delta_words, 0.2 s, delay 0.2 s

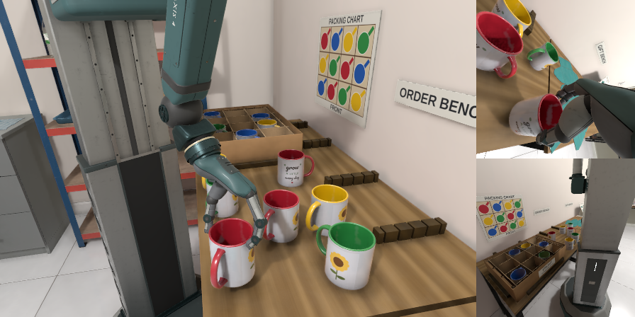R -28 324 406, -14 95 -29, 90 0 -44, 72, tips 15 3 125, 22 91 125, 4 90 125. Base. Camera 442, -2 41 91, 100 5 0

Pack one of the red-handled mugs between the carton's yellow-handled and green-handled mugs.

R up 81 near 1 close 15t502540494i499470497m501486498 B500500500
